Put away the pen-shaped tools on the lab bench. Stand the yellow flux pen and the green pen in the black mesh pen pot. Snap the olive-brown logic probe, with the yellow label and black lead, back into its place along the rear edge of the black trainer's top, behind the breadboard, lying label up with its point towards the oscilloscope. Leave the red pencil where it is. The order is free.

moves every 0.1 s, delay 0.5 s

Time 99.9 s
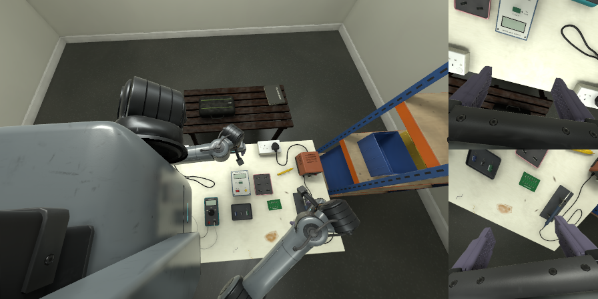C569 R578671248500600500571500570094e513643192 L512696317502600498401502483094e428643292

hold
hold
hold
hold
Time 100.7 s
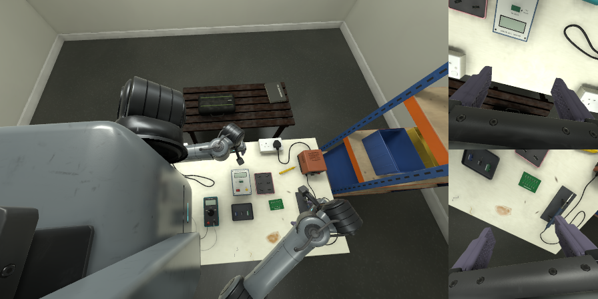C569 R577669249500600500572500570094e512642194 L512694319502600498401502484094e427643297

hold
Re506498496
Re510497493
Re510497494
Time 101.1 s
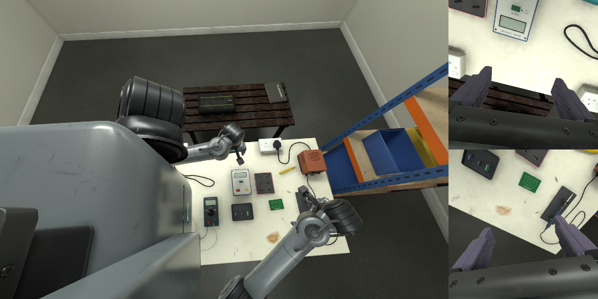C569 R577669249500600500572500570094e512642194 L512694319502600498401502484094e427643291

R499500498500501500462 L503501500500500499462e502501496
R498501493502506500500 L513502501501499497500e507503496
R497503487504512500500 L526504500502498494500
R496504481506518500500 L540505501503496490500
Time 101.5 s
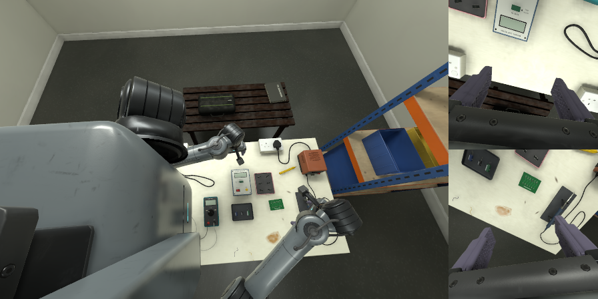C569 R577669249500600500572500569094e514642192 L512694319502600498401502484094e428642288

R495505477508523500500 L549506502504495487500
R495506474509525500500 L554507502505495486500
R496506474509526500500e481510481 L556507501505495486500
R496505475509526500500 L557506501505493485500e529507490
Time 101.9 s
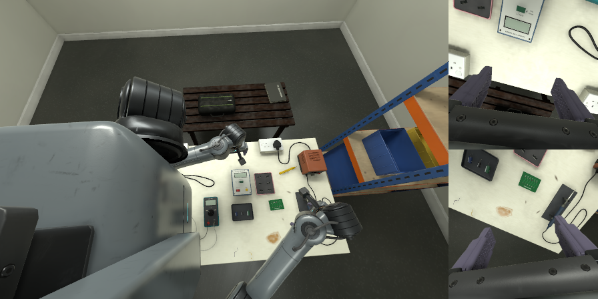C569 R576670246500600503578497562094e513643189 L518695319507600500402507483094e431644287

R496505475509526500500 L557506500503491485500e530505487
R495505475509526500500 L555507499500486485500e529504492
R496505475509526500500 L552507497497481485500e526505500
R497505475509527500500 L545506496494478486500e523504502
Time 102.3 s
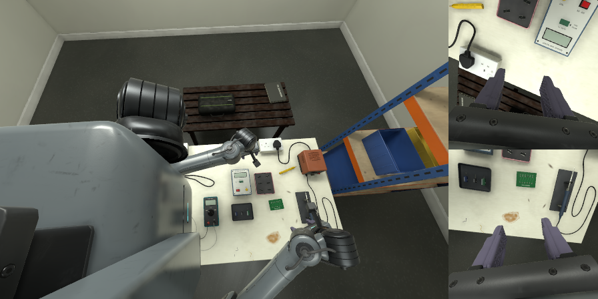C569 R574672234505598518597491524056e505648181 L544699320529595509408530476056e443648284

R496505474509527500500 L537505495491476488500e521502500
R496505473509526500500 L528504494488474489500e517501501
R496505474508525500500 L522504494487474491500e513501504
R497505476508524500500 L516504494486475492500e512501500
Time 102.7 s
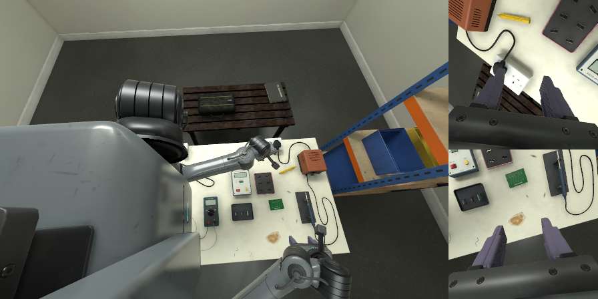C569 R572674224513595527599490487056e493651176 L565701320544588515422546459056e456651281

R498504477507521500500e478498526 L514503494486476492500e510500499
R497504482505515500500 L512503493485476493500e509500500
R498503488503510500500 L511504493485476494500e510500499
R500501495501505500500 L511505493485475494500e510500500
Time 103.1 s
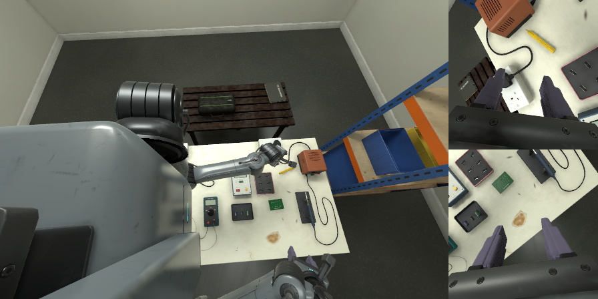C569 R570676211527591533583495444056e481653180 L579704317551583520456545422056e464652282

R501500498 L512506493485475493500e511499498
L513508494485476493500e512499499
L515512495486477494500e514499502
L516522499489482495500e517499504
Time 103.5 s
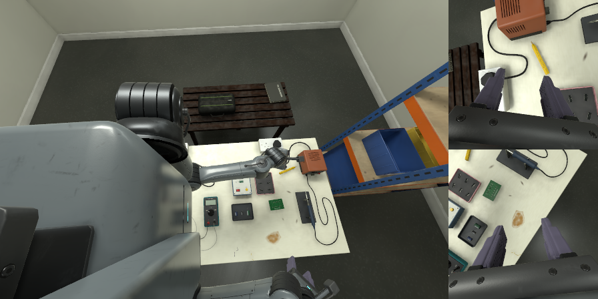C569 R569678205534588533570500429056e474651191 L584705314553583520488531406056e469652282

L516528501492488496500e519499502
L511525501496494498500e516499501
L507518501e511499502
L503510501
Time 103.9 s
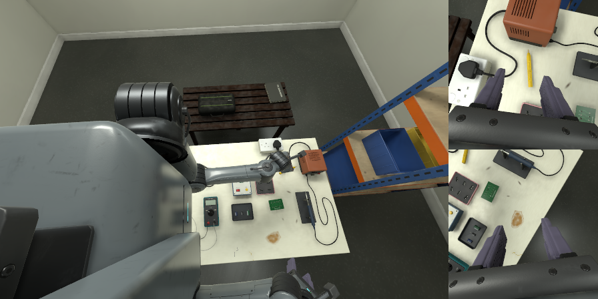C569 R569678204534588532569500428056e473651191 L591710311553582521529506405056e474651282

hold
hold
L499501500500500500471
L498509498
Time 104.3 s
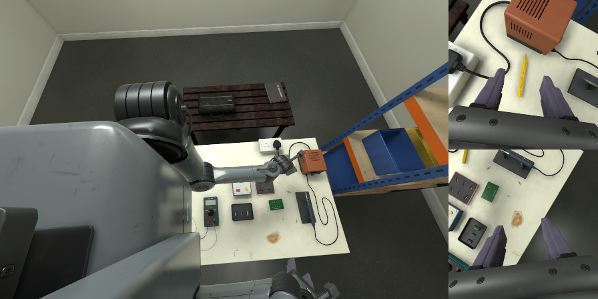C569 R569678204534588532569500428056e473651191 L595720312553582521537500407056e481651282

L496519495
L494527492
L494532492
L496533496
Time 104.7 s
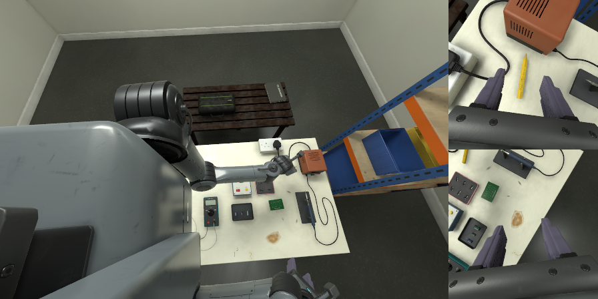C569 R569678204534588532569500428056e474651191 L595720312553582521537500407056e482651283

L498529498
L499522500
L499517500
L500512499
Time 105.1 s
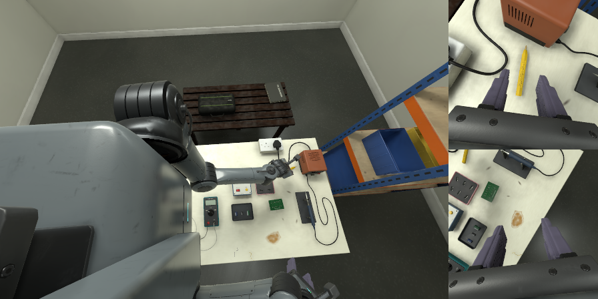C569 R569678204534588532569500428056e474651191 L593732309553582522537500407029e483650282

L500510500e508497499
L500509500e509497498
L500508499e507498499
Le504499500
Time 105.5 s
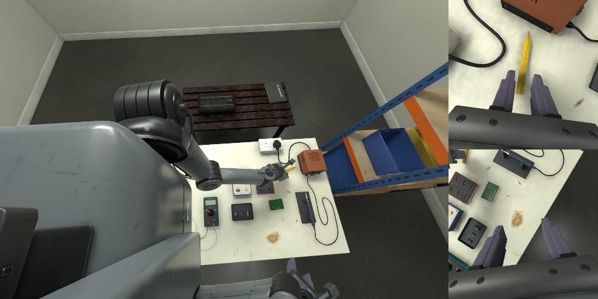C569 R569678204534588532569500428056e474651191 L592742309554582522537500407027e488649284

hold
hold
hold
L500500500500500500473
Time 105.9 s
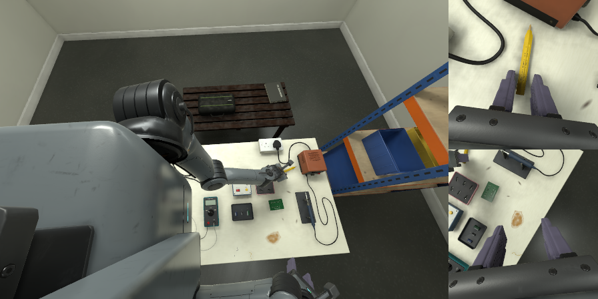C569 R569678204534588532569500428056e473651191 L592747308553582521537500407027e491648283

hold
hold
hold
hold
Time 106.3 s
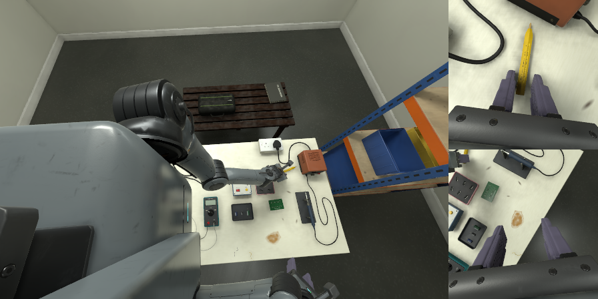C569 R569678204534588532569500428056e473651191 L592747308553582521537500407027e492648283

hold
hold
hold
L500494501
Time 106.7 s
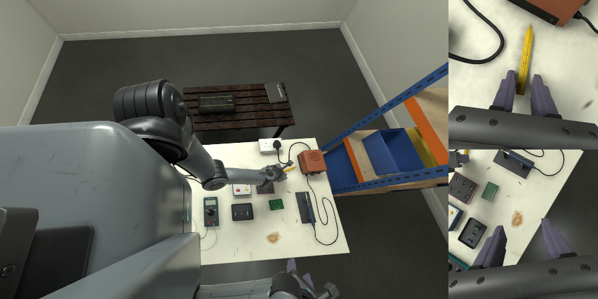C569 R569678204534588532569500428056e473651191 L592747308553582521537500407019e492648283

L500484501e487504500
L500472500e479506500
L499461500e476505498
L499454501499502501500e477504496
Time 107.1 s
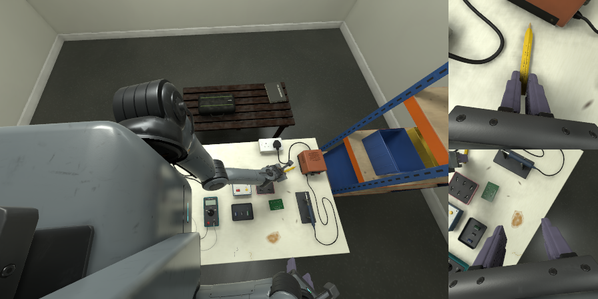C569 R569678204534588532569500428056e473651191 L592747308553582521537500407013e492648283

L498450503499504502500e479503497
L496449506500506502500e481503501
L494450507500509502500e484502502
L492451509499510503500e489501500
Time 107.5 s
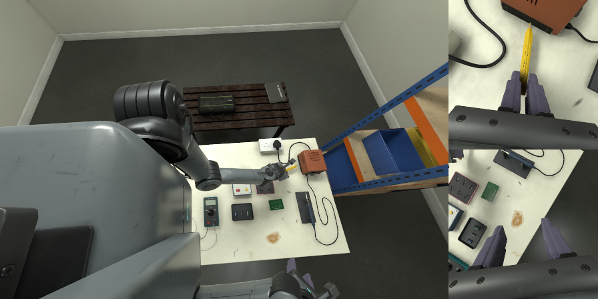C569 R569678204534588533569500428056e474651191 L592735309553582521537500407013e484650283

L492451509499511503500e495500498
L493453509499511503500
L493457509499510503500
L494465507500508502500
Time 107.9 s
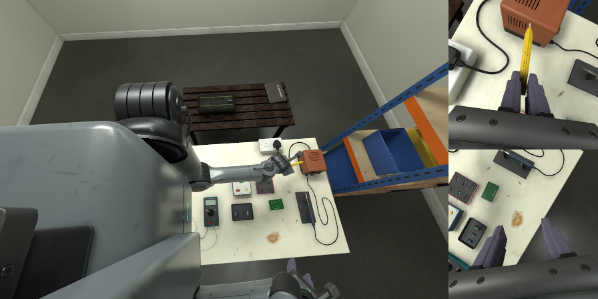C569 R569678204534588533569500428056e474651190 L590712311553584516528500404013e475651282

L496475505500506502500
L498486503
hold
L500499500
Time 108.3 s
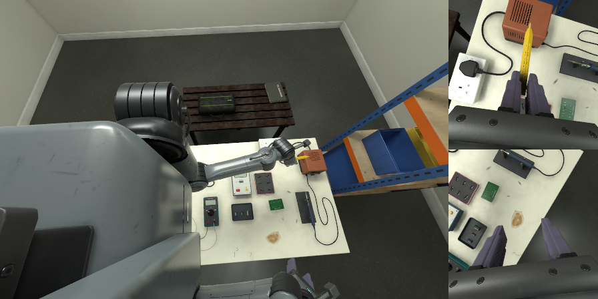C569 R569678204534588532569500428056e474651191 L587691315551586506512500401013e474651282

hold
hold
hold
Le498501504
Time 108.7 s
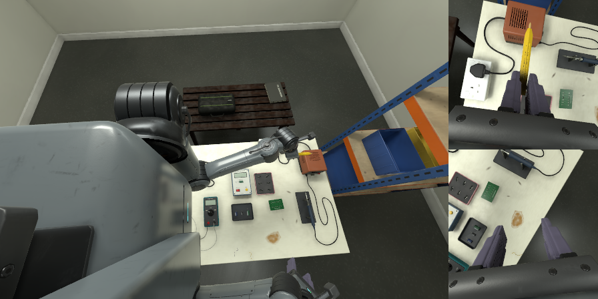C569 R569678204534588532569500428056e474651191 L586684316549587503507500400013e475651283

Le496501508
L500500501500501500500e496501509
Le498501505
hold
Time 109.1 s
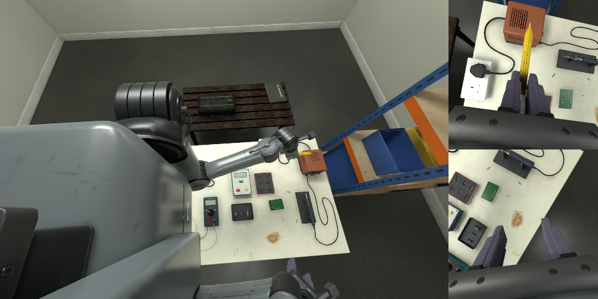C569 R569678204534588532569500428056e474651191 L585684316549587503507500400013e475651283

L500500499
hold
hold
hold
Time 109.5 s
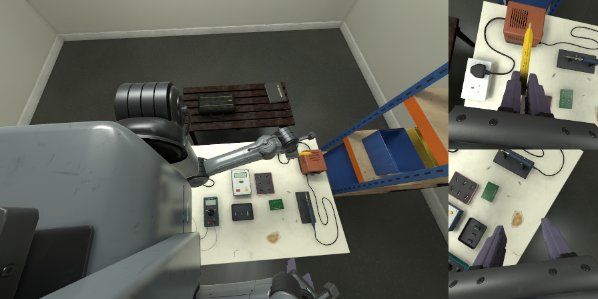C569 R569678204534588532569500428056e474651191 L586684316549587503506500400013e474652287

Re505501493
Re508502488
hold
hold
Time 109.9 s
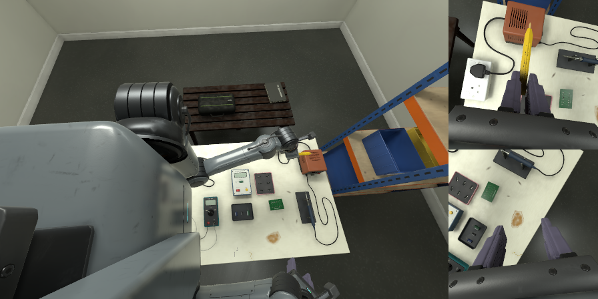C569 R569678204534588532569500428056e474651191 L586684316549587503506500400013e474652286

hold
hold
hold
B499500503
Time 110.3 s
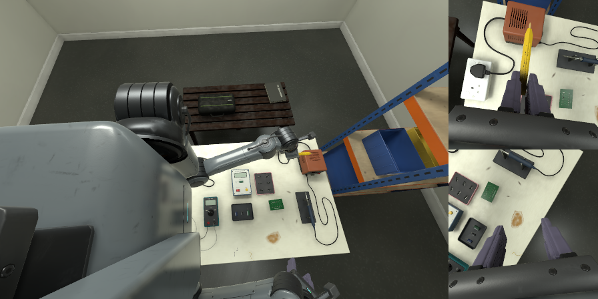C569 R569678204534588532569500428056e476652188 L586684316549587503506500400013e474652286

B495501511
B489503522
B483505533
B478506543
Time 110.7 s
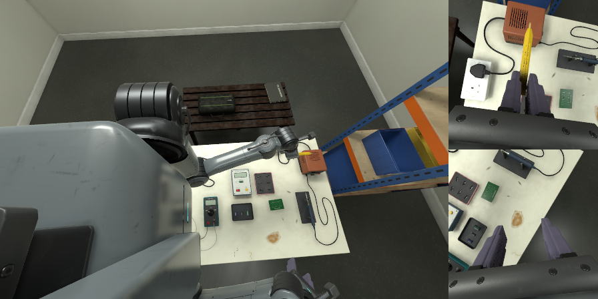C569 R569678204534588532569500428056e476652188 L586684316549587503506500400013e474652286

B474506552
B470506560
B467507566
B464508571
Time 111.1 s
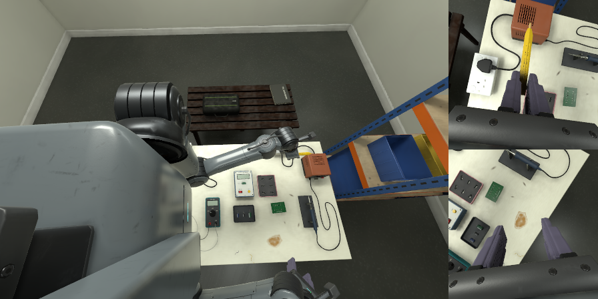C568 R564675208533588534572500430056e471649188 L577681320549587505510500400013e466649287

B462508575
B461508577
B461508578
B462508576
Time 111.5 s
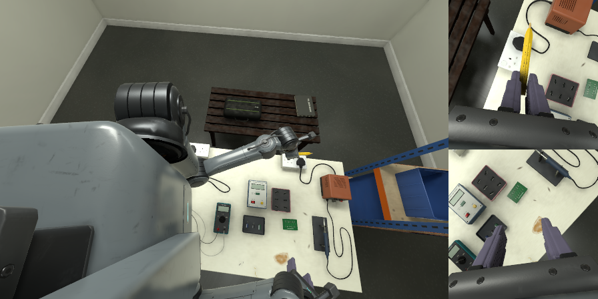C569 R570676213532588535574500433056e477650190 L579682326549587506513500401013e469650289

B463507573
B465507569
B469507564
B473506556
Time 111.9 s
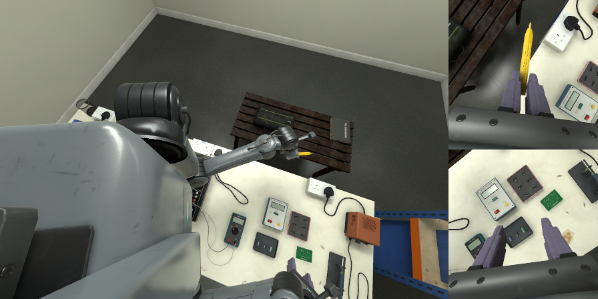C569 R565675216530588536576500435056e475649189 L570682329549587508516500401013e466649287

B476505548
B481505538
B486504528
B491502517
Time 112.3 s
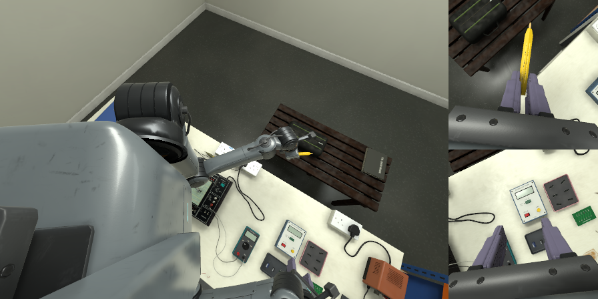C569 R565678207532588534573500431056e473651186 L576684320549587505511500401013e467652285

B496501508
B499503507
B497507514
B494512526
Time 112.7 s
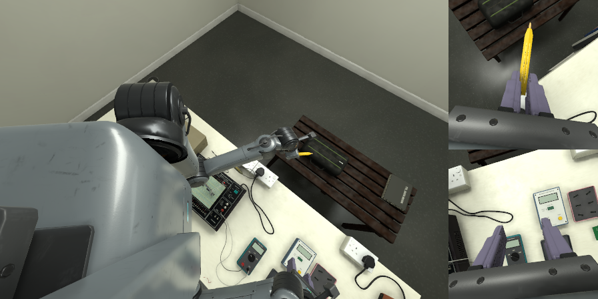C569 R565675206534588532569500428056e471648189 L581681318549587503506500400013e470649288

B491517537
B488522547
B485526555
B484529563
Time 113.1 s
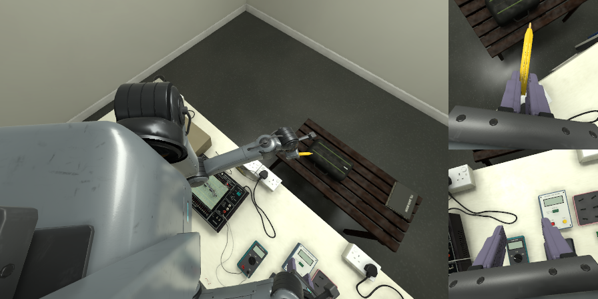C569 R566676203534588533570500429056e472651185 L581683315549587504508500400013e469651284

B482531569
B481533573
B480534576
B479534577
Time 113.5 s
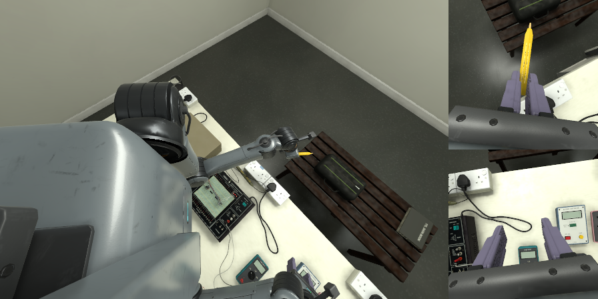C569 R571675208532588534574500432056e478650186 L580682321549587506513500401013e470650285

B479534577
B480534575
B481533572
B483530567
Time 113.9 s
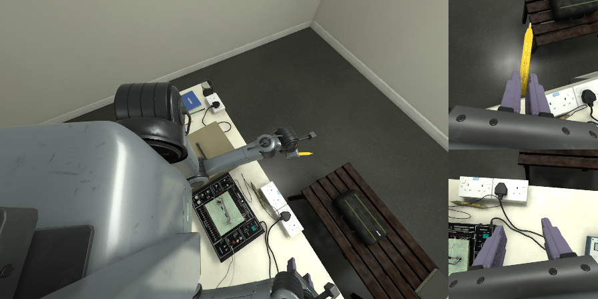C568 R566675220531588535576500435056e474649192 L572681333549587507516500401013e466649291

B485527560
B487524553
B489520544
B491516534
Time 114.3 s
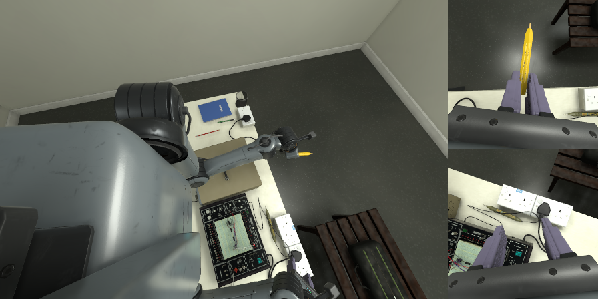C569 R567676216531588535575500434056e475650189 L573683329549587507515500401013e467651287

B494511524
B497506513
hold
hold
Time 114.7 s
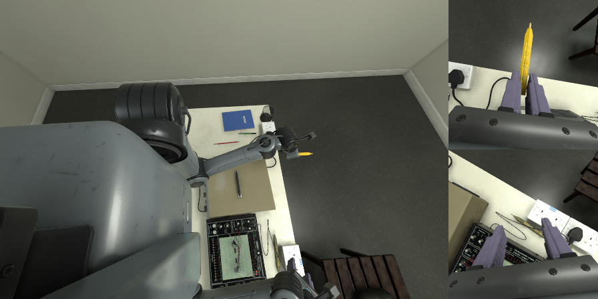C569 R568675210532588534573500432056e476649188 L578681323549587506512500401013e468649287

hold
hold
hold
hold
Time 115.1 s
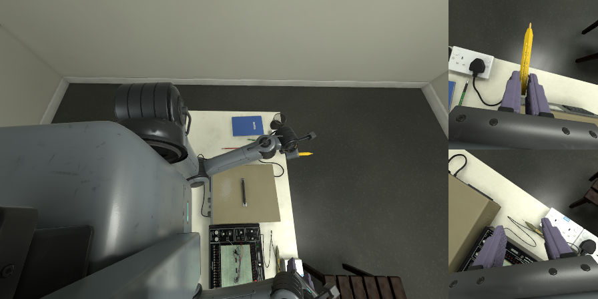C569 R567677202534588532569500428056e473651186 L584683314549587503506500400013e472651284

R500507498496495500500e498500502
R501515497492490500500e496500501
R501522495487486500500e498501496
R502527494484482500500e501501489
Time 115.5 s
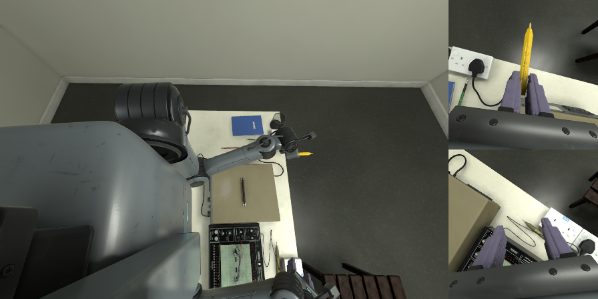C568 R570676205534588532569500428056e476650189 L586682317549587503506500400013e474650288

R502530492482480500500e502502487
R502532492482479499500e503502486
R503535492481478499500e502502490
R503538492482479500500
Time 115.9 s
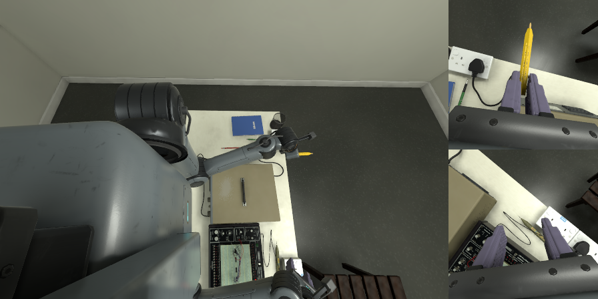C568 R570681204530592526578492438056e475650188 L586682317549587503506500400013e474650288

R502540494486484500500
R502539497491490499500
R500531500496495499500
R499521500
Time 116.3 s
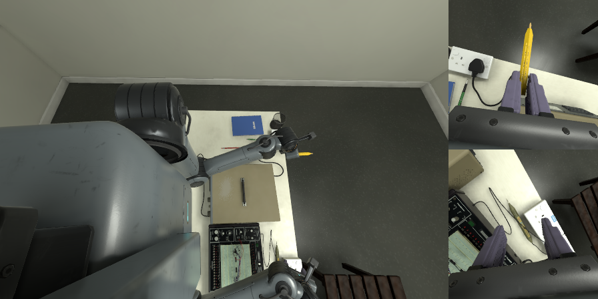C568 R571696201524597508593479471056e476651183 L586682317549587503506500400013e474650288

R500510499
R500503500
hold
hold
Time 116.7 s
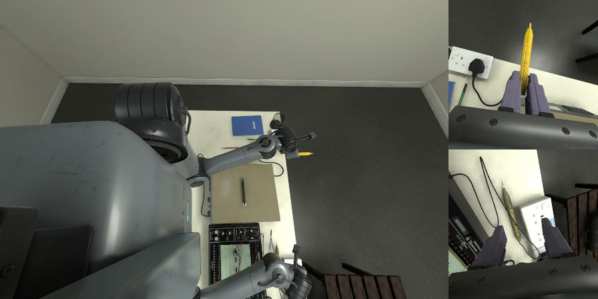C568 R572712199524597497597476491056e475650189 L586682318549587503506500400013e474650288

hold
hold
R500499499
R501499499
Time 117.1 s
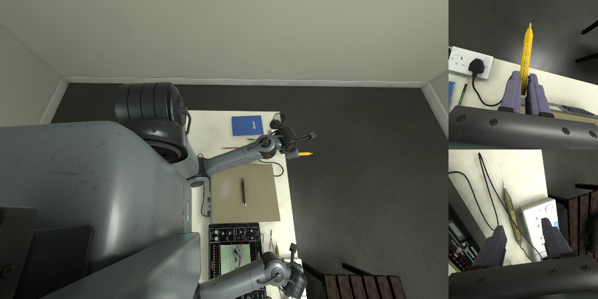C568 R572715199524597497597476491056e474649191 L586682317549587503506500400013e474650288

hold
hold
hold
R498510494501500504470
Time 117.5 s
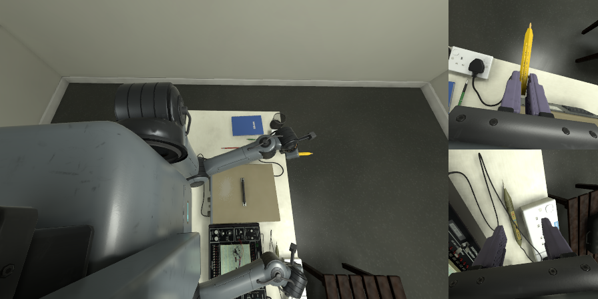C568 R572715199524597498596475491056e474649191 L586682317549587503506500400013e474650288

R497521487501499509500
R496531481501499513500
R495538478501499514500
R495539482501499512500
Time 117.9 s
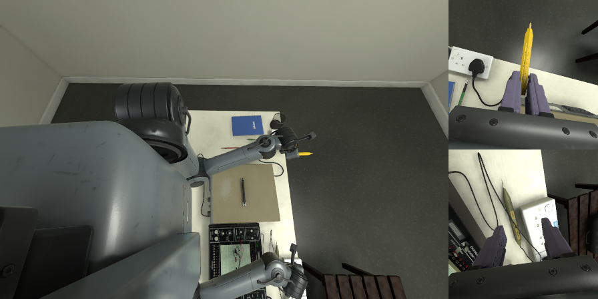C568 R572715198524597497597475491056e474649191 L586682317549587503506500400013e474650288

R496535488501499508500
R498528495
R499523499
R499517501
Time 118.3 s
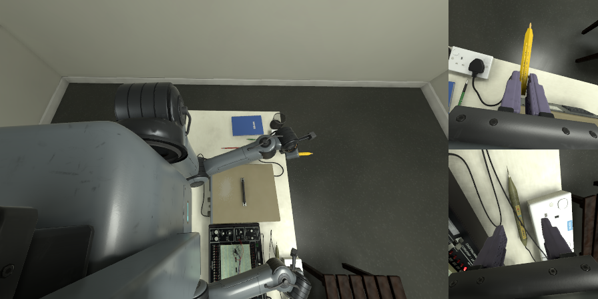C568 R570728191507600499599493492041e482649191 L586682317549587503506500400013e474650288

R500511500
R501509500
R500509500
R500505500
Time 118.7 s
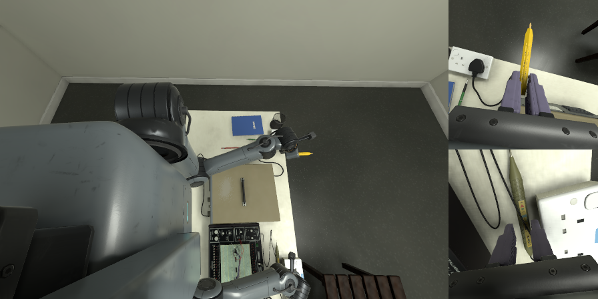C568 R569741188500600501600500493026e490648193 L586682317549587503506500400013e474650288

hold
hold
R500500500500500500474
hold
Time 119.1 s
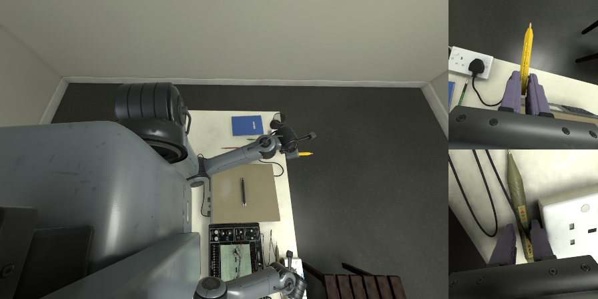C568 R569746188500600500600500493026e492647193 L586682317549587503506500400013e474650288

hold
hold
hold
hold
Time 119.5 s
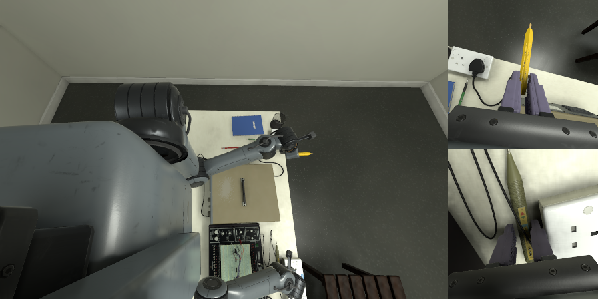C568 R569746188500600500600500493026e492647193 L586682317549587503506500400013e474650288

Re499501496
Re497502491
R500500499e496503487
Re495504486
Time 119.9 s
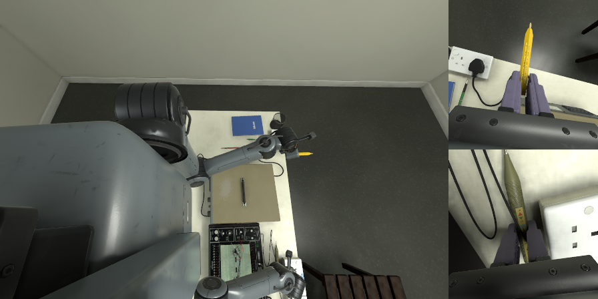C568 R569746188500600500600500493017e492647193 L586682317549587503506500400013e474650288

R500499500e495504487
R500492500e493503491
R500481500
R500471500
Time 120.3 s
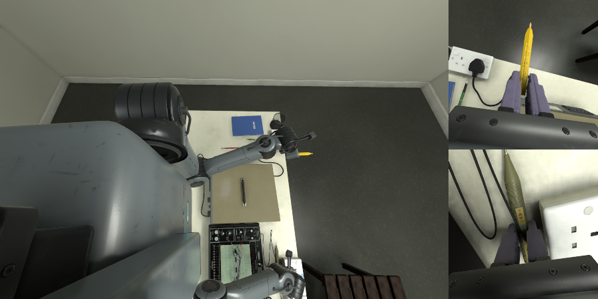C568 R569747188500600500600500493017e491648190 L586682317549587503506500400013e474650288

R500462500
R497457500500500499500
R493456501500499497500
R483462502499497492500
